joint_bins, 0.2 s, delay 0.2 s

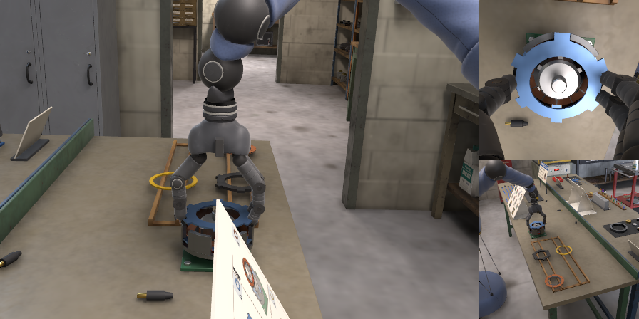R joints -38 137 36 125 -60 22 -21, 620 -320 94, -1 -1 -100, -100 -2 1, 112, tips 0 -70 177, 15 65 178, -15 64 178. Torso joints 576. Base. Camera 611 562 489, -3 -95 -32, -100 2 4

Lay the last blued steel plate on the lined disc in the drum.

128 128 128 128 128 128 128 200 128 125 128 128 131 128 128 131 128 128 128 128 128
